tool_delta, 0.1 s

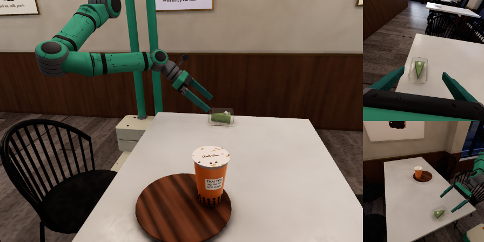R 101 400 1007, 75 64 -14, -18 0 -98, 128. Camera 1249, -1 43 90, 100 3 0

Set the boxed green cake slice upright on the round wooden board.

R499485501504500497500
